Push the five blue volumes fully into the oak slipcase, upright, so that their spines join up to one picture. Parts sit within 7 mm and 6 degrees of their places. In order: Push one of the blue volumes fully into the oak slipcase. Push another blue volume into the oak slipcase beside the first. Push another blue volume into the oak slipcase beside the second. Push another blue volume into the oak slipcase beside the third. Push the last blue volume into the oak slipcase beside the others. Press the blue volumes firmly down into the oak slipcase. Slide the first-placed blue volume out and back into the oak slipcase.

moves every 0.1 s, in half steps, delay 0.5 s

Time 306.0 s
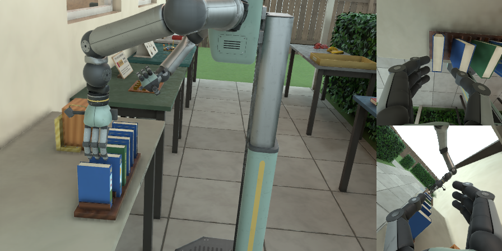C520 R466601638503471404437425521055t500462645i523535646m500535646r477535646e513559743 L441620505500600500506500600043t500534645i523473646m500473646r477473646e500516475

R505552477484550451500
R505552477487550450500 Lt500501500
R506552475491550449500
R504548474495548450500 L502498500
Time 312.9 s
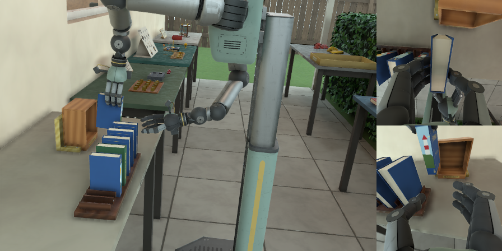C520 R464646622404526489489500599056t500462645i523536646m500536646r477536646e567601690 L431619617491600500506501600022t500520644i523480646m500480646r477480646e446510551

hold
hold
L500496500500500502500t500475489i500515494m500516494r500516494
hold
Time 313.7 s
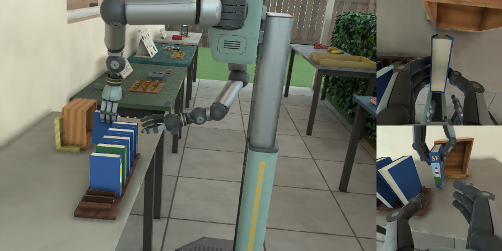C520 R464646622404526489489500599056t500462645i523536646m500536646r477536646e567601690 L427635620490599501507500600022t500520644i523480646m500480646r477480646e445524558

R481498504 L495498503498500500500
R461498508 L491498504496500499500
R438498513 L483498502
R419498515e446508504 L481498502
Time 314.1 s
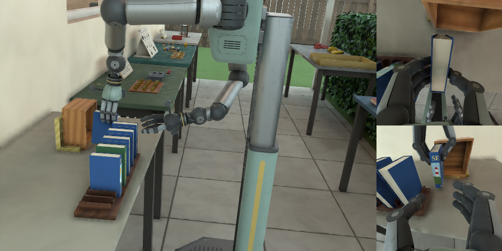C520 R464646622404526489489500599056t500462645i523536646m500536646r477536646e567601690 L427635620489599500507500600022t500520644i523480646m500480646r477481646e445524558

R411498515e438508504 L482498500
R414498516e442506501 L485498501
R432498511 L488498499
R449496507 L488500499500500500500
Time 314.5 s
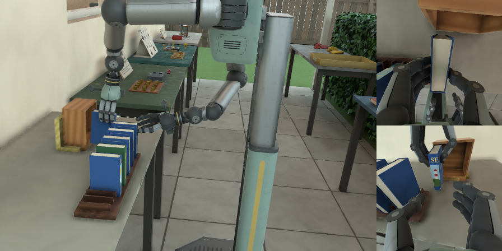C520 R458646623404526489489500599056t500462645i523536646m500536646r477536646e564602690 L425635621490600499507502600022t500520644i523480646m500481646r477481646e446524560

R462498506 L478496499499500494500
R466498505 L466494496500500490500t500481492i500512496m500512496r500512496
R464498504 L462492496500500490500t500493498i500504499m500504499r500504499
R461498501 L468492495500500492500t500501500i500499500m500499500r500499500
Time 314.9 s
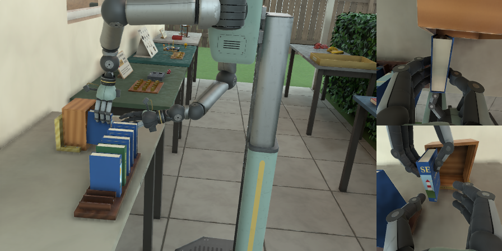C520 R438646627404526490489500599056t500462645i523536646m500536646r477536646e552603690 L420635621490600499507502600022t500520644i523480646m500481646r477481646e446524562

R473500500 L480496496499500496500
Li500499500m500499500r500499500
R496498501 L500500498t500500499i500499500m500499500r500499500
R492498500 Lt500502500i500497500m500497500r500497500
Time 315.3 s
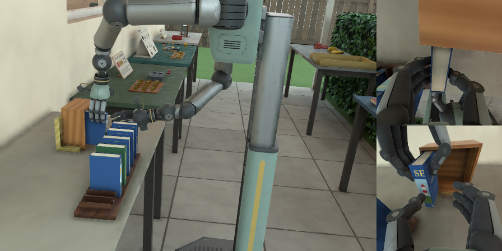C520 R429646628404526490489500599056t500462645i523536646m500536646r477536646e546604689 L415635620496600499507502600022t500520644i523480646m500480646r477480646e446524564

R479498501e475498501 Lt500507500i500493500m500493500r500493500
R464498504 Lt500509501
R456498506 L502496500t500506501m500495500
R454498506 L502490498i500497500
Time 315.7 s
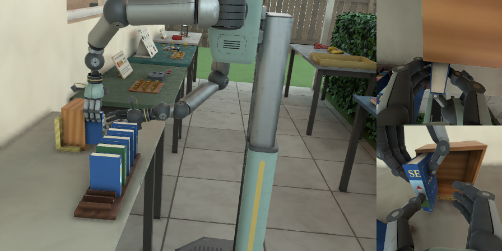C520 R424646628404526490489500599056t500462645i523536646m500536646r477536646e542604688 L411634620499600498507502600026t500522644i523479646m500479646r477478646e446525567

R456496506 L504468499
R459496507 L509446498t500501500
R464498504t500502500 L513436495
R469496501 L519440488
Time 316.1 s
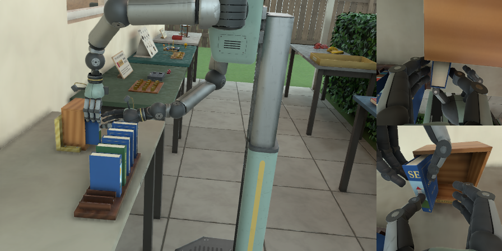C520 R418646629404526489489500599056t500461645i523536646m500536646r477536646e537604688 L411634620499600498507502600039t500529645i523473646m500472646r477472646e446525567

R477496495t500503500 L531462464
R484496490 L545486436500498498500e500480426
R486496489 L559502413e505488405
R488496491 L564508398502498498500e514492394
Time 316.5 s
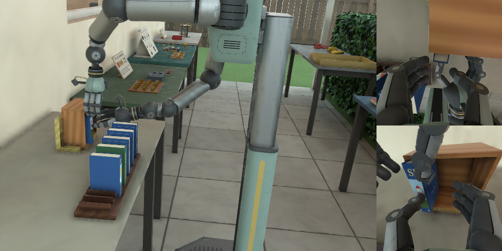C520 R410646630404526489488500599057t500461645i523536646m500536646r477536646e533603686 L412626620499600498507502600041t500530645i523471646m500471646r477471646e446520564

R499496494e493498494 L569510393e521498388
R515496497t500499501 L568508397500498498500e527500389
R538496496t500499501e522500501 L561506411500498498500e531500409
R560500499 L555506428500498498500e529500425
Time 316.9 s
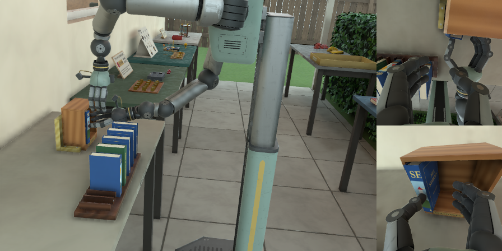C520 R407646628404526488488500599054t500464644i523536646m500536646r477536646e530603684 L422619607499600499506501600041t500531645i523471646m500471646r477471646e446513547

R571498502t500499500 L536500459
R577496503 L516498483
R587500505 L507500497
R595500507e562496526
